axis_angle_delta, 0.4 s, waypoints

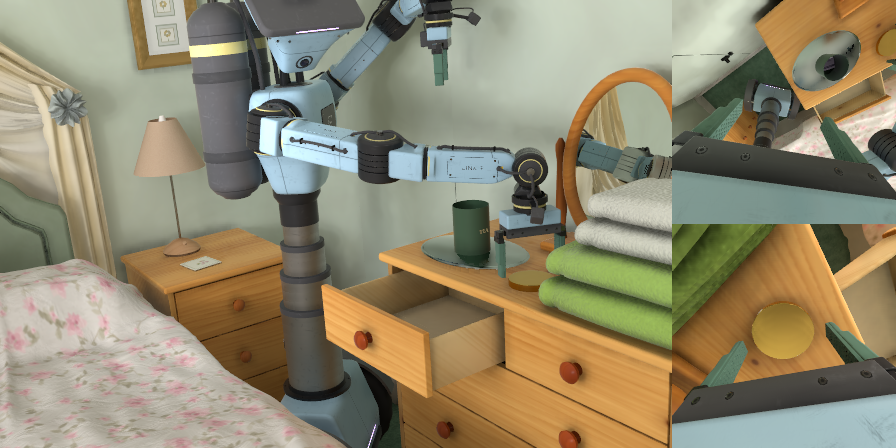R 600 -404 183, -1 0 -100, -93 -37 1, 110. L 405 -30 539, 0 0 -100, 0 -100 0, 110. Camera 584 -1906 720, -24 93 -27, 97 22 -9

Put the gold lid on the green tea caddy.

right position: 0.0 0.0 -2.1; rotation: -0.54 -0.47 0.70 0.1; gripper: 10.6
left position: 0.0 0.0 0.0
